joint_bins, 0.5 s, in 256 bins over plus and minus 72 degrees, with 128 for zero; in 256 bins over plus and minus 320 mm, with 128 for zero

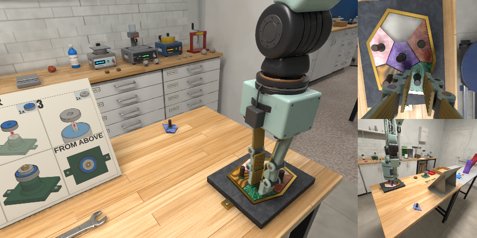R joints 15 33 128 0 19 87, 596 -147 61, 0 0 -100, -98 20 0, 24. Torso joints 144. Camera 390 223 446, 73 -49 -48, -57 -82 -3

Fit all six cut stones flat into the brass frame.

127 124 121 128 139 129 72 128
